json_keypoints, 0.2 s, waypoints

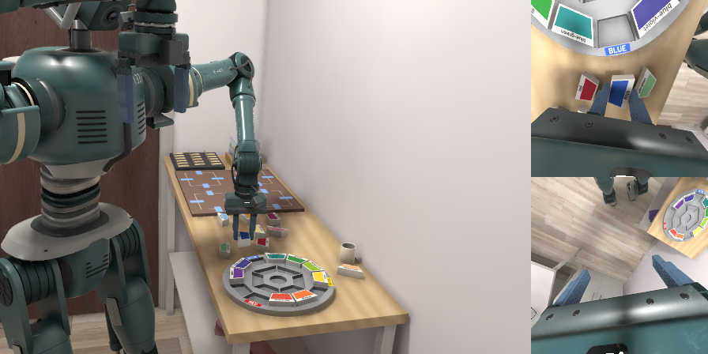R 336 -105 503, 0 0 -100, 0 100 0, 110. L 183 400 57, 0 -1 -100, -74 -67 0, 33. Base. Camera 940 -722 683, -50 81 -32, 83 55 7
{"right": {"points": [336.2, -105.1, 623.5, 336.2, -170.1, 503.5, 336.3, -40.1, 503.5]}, "left": {"points": [183.1, 401.0, 176.6, 163.6, 382.1, 56.7, 203.1, 417.9, 56.5]}, "base": [0.0, 0.0, 0.000]}

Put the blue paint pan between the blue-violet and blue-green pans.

{"right": {"points": [336.5, -104.9, 623.5, 336.5, -170.0, 503.5, 336.5, -40.0, 503.4]}, "left": {"points": [192.9, 395.6, 192.6, 172.9, 381.1, 72.7, 213.1, 408.0, 72.5]}}
